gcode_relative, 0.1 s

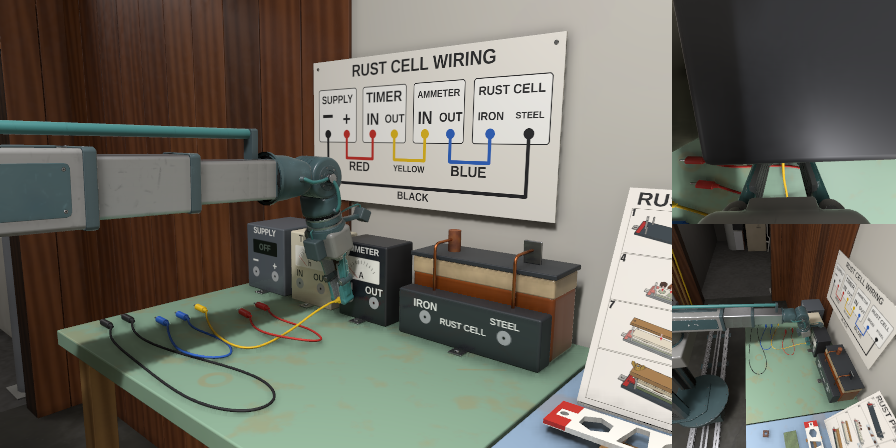R 813 -23 851, 29 0 -96, -1 -100 0, 11. Camera 103 -687 1141, 71 68 -16, 69 -72 0

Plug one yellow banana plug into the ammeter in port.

G91 G1 X0.2 Y-0.8 Z-0.5 A0.3 B0.1 C0.0 S24.3
